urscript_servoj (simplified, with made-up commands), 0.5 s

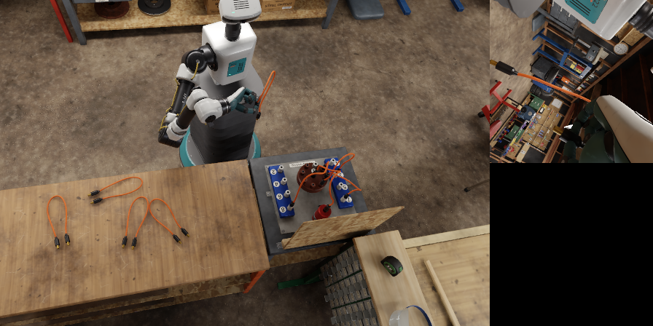R joints 53 38 134 121 -73 -91, 388 -55 1230, 57 81 -16, -82 57 0, 2, tips 19 35 105, 19 60 107, 7 45 62, -10 43 56, -22 41 51. Torso joints 275. Base. Camera 1066 -582 2387, -36 28 -89, 44 89 10
servoj([0.9203, 0.6568, 2.3315, 2.1090, -1.2690, -1.5877])
rq_move(249)
set_thumb([0.019, 0.035, 0.105])
set_index([0.019, 0.060, 0.107])
set_middle([0.007, 0.045, 0.062])
set_ring([-0.010, 0.043, 0.056])
set_little([-0.022, 0.041, 0.051])
set_torso([0.275])
set_base([0.000, 0.000, 0.0000])

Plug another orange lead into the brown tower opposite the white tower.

servoj([0.9202, 0.6575, 2.3323, 2.1093, -1.2680, -1.5869])
rq_move(255)
set_thumb([0.022, 0.061, 0.090])
set_index([0.027, 0.029, 0.076])
set_middle([0.007, 0.045, 0.063])
set_little([-0.021, 0.041, 0.051])
set_base([0.001, 0.011, -0.0014])
